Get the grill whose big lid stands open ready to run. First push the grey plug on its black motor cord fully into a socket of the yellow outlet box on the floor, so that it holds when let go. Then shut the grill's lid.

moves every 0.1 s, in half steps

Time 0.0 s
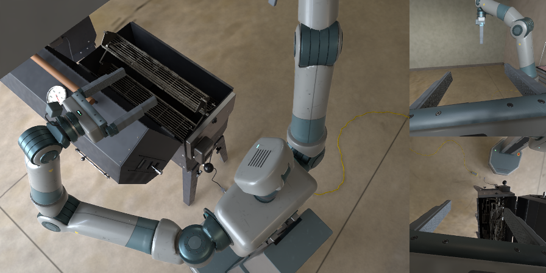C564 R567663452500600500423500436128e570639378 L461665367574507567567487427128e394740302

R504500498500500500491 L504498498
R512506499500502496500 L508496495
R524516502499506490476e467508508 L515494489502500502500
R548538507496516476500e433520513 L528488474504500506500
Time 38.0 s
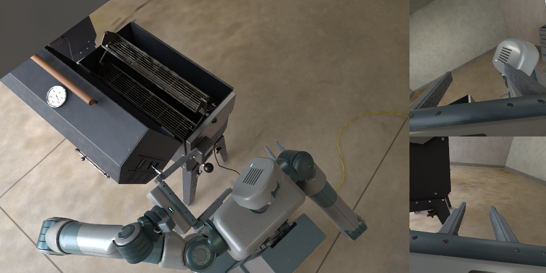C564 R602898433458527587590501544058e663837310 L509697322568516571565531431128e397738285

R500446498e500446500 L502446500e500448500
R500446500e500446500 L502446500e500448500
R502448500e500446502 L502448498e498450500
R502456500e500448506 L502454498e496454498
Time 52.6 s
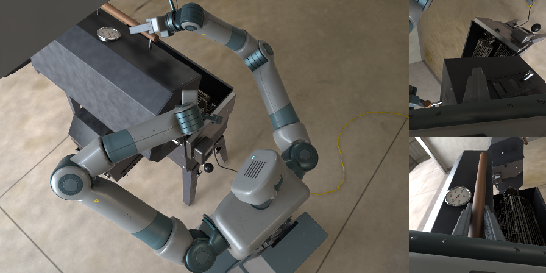C564 R440717469419551530555548568027e561738456 L492735397500575566498566425000e418697317

R587560604511500493500 L496498494510506499500
R581564598513500491500 L500492500510506499500
R576566590513500491500 L508488507510506499500
R572568583513500489500 L512488525510506499500
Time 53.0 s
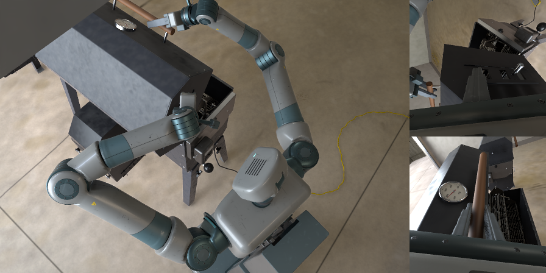C564 R454726486421552533557543570027e573744459 L492734398503571570496571429000e415700313

R567568577513500489500 L515492547510506499500
R563568571513500489500 L521500568510506499500
R557568566513500491500 L528510584510506499500
R552566560511500493500 L534518587510504499500
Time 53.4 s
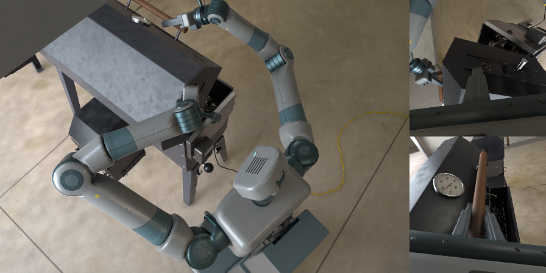C564 R465739500423553535559537572027e584752461 L495734408506567574494574433000e417703320

R544562553509498493500 L536522585510504499500
R533556542504498494500 L531524572510504499500e527524568
R522544530 L522520560510502499500
R507524515 L505516546
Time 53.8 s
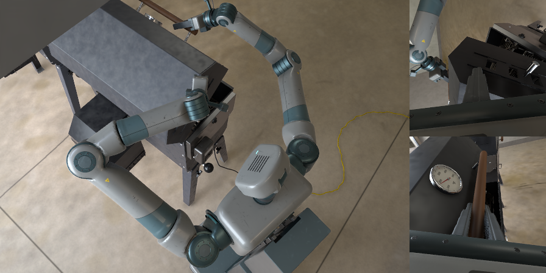C564 R475754512424555535559535573027e593760461 L504739422509564576492576436000e421706330

R496504500502500498500 L488508531
R485486489 L477500516506496500500
L469496508
hold
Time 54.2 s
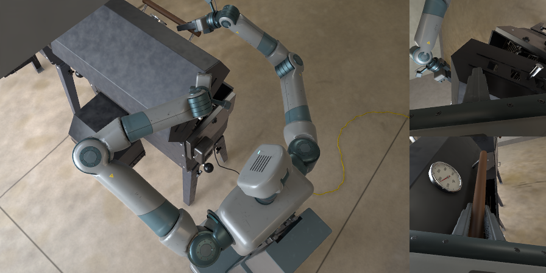C564 R477759515424555535559535573027e594762461 L507741426512564576491577437000e421709334

hold
hold
R481476483500498498500 L467498512
R489488489 L470502524
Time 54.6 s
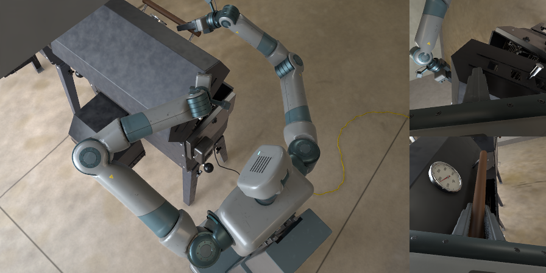C564 R478759515425556535559535573027e594762461 L507741426512563576490577437000e421709334

R498510500496498500500 L479512539506492500500
R509532513492498501500 L488520553
R515554519486496503500 L495526564508490503500
R516568523482496505500 L499532568508488503500
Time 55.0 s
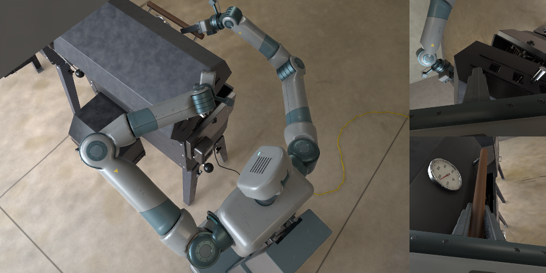C564 R482770520424557530558540571027e597767461 L512746433515563576489578438000e424712340

R515570519477496508500 L497532568
R511562513475496510500 L494528562510486503500
R505550508475496510500 L488524555
R500538502477496510500 L482520549
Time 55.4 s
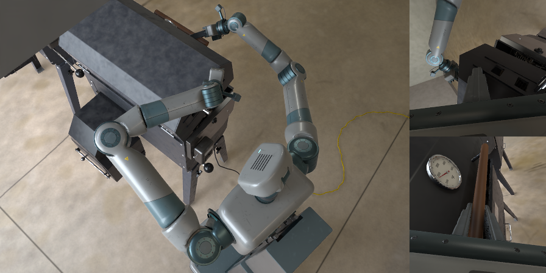C564 R487788526420557519554553566027e600775459 L521755443516564575489577437000e430717350

R496530500479496511500 L479518545
R494524498481498511500 L477516542e541508539
R492518495483498511500 L475514540e539510537
R490510495485498511500 L471512536
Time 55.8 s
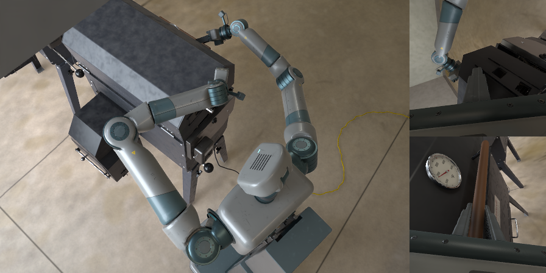C564 R489801528416554511549563560027e600782458 L526763449516564575489577437000e435721356

R488500493487500511500 L468506532
R493474491489500509500 L466502530
R493464491491500509500 L462496525
R493458491493502508500 L460494523
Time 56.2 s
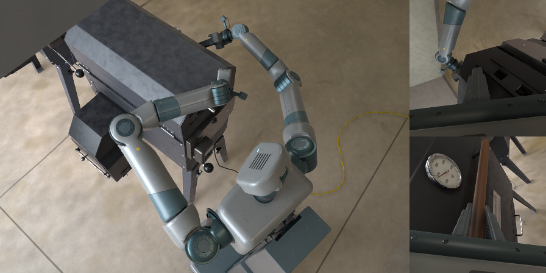C564 R490809529414551506545570556027e599787457 L528768452516564575489577437000e439724360

R485470491495502508500 L458490521
R489452489 L458488521
R489444489
R491432487500502504500 L453474513
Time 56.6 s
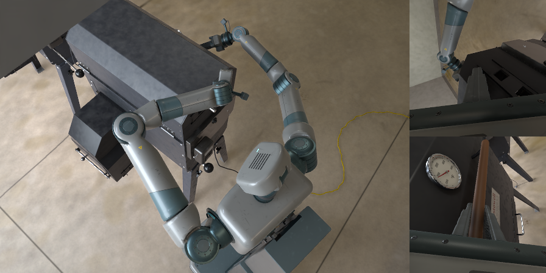C564 R491814530413549505544572554027e599790456 L530771454516565575489576436000e441726362

R491430487 L451472513
R491438487 L453474513
R493450487 L461480511
R495462488 L469486508
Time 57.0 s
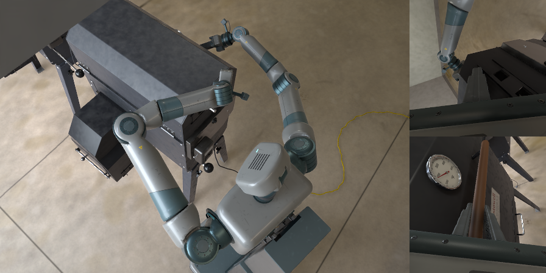C564 R491814530413549505544572554027e599790456 L530772454515564575490577437000e441727363

R499472488 L480490505
R499484490 L488496501
R499486490 L490496501
hold
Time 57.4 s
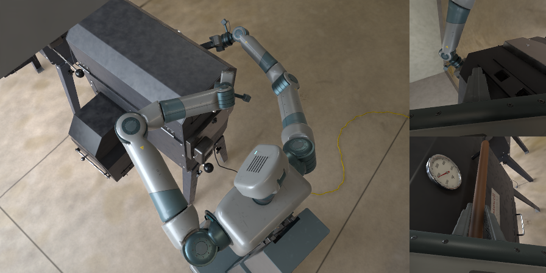C564 R491814530413549505544572554027e598790456 L530772454512561578491579440000e444727365

R501486488 L490496499
L490496499
hold
L492496499
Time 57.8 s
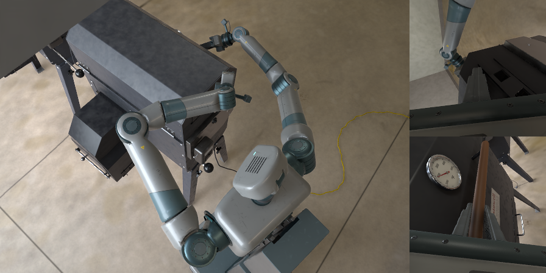C564 R491814530413549506544572554027e599790456 L530772454511560579491580440000e445727365

R497506492500500502537 L494496500500498500500
R496510496 L500496498500500500500
R500512498500500500500 L502494496500502500510
R504504504 L504490494500502500506
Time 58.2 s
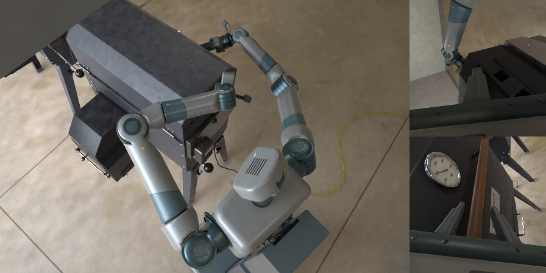C564 R491816529413548505543572554064e598791456 L530772454511560579491580440010e446728366

R504498500 L505486490500500500511
R504492498 L507478484
R514486495 L512470475500498500520
R527478494 L516462467500500500500
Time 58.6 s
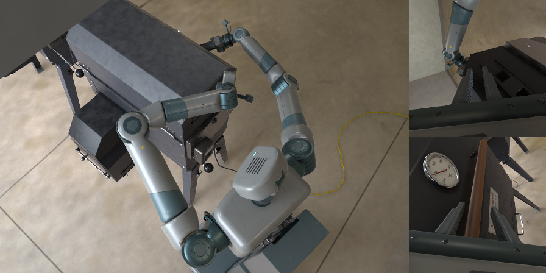C564 R492815530413549505544572553064e598791456 L532769452511560579491580440024e446726365

R545468491 L521456461500500500517
R561458488 L525450456
R577448487500500500504 L525446456500500500513
R585438482 L525448458e515460491
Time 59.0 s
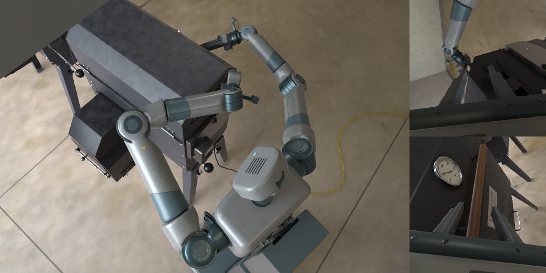C564 R502809529413549506544572554068e607789455 L535761446511560579491580440054e448720364

R590432476500498500505 L523454462500500500508e515462491
R586428474 L518462467
R578432474500498500503 L514468473
R566440475 L510478479
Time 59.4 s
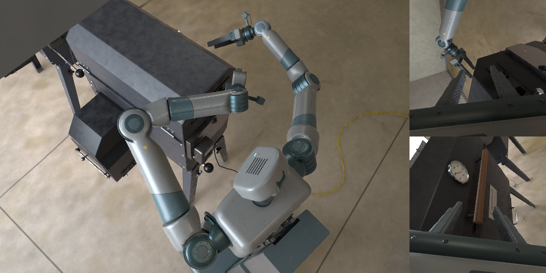C564 R516799526413549505544572554076e620785453 L539756441511560579491580440062e450714363

R550452477 L505486486
R535464482
R521476487500500500500 L500494494500500500503
L500496496
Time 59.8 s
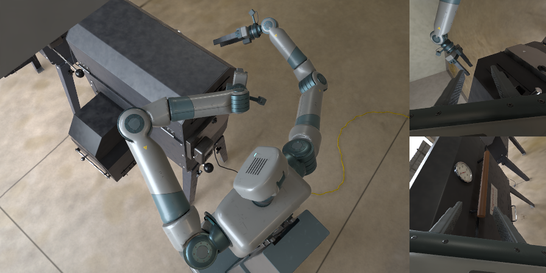C564 R521793524413549505544572554076e627782452 L539755441511561579491580440065e450713362

hold
hold
hold
hold
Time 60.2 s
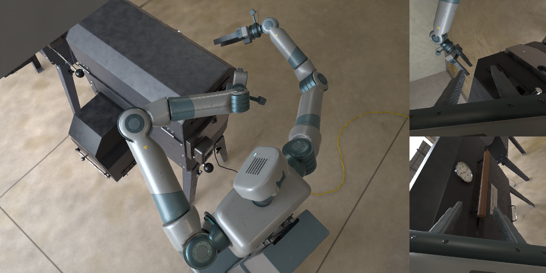C564 R522793524413549505544572554076e627782452 L539755441511561579491580440065e451713362

R500496496
hold
hold
hold
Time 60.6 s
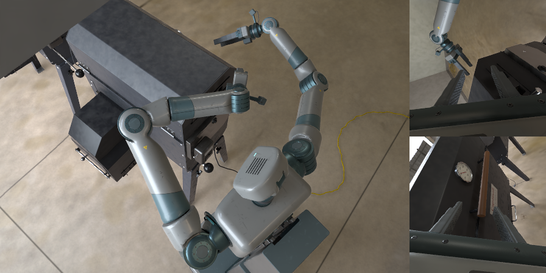C564 R522793524413549505544572554076e627782452 L539755441511561579491580440065e451713362

hold
R496496496 L496496494
R494496494 L494496494
hold
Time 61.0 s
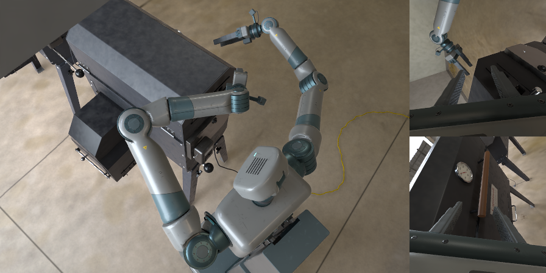C564 R521793523413549505543572554076e627782452 L539754440511561579491580440065e450713362

hold
R498496496
hold
hold
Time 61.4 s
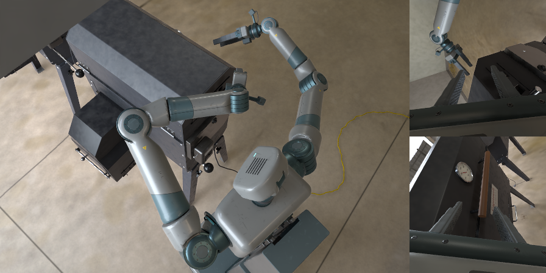C564 R521793523413549505544572554076e627782452 L538754440511561579491580440065e450713362

hold
hold
hold
hold
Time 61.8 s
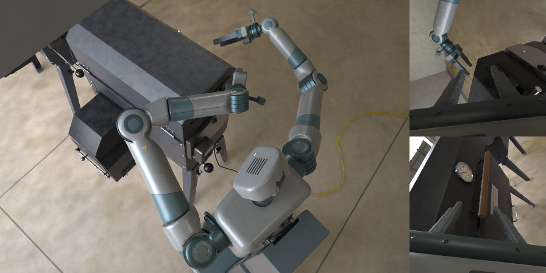C564 R521793523413549505544572554076e627782452 L538754440511561579491580440065e450713362

hold
hold
hold
hold
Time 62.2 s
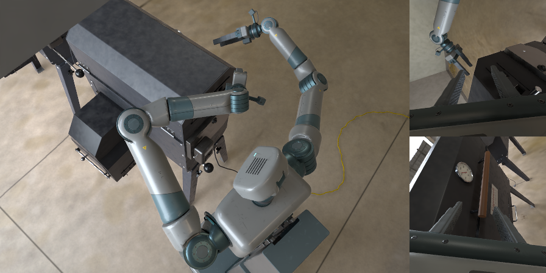C564 R521793523413549505544572554076e627782452 L538754440511561579491580440065e450713362

hold
hold
hold
hold
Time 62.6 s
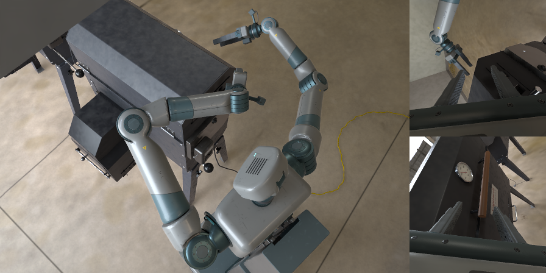C564 R521793523413549505544572554076e627782452 L538754440511561579491580440065e450713362

done
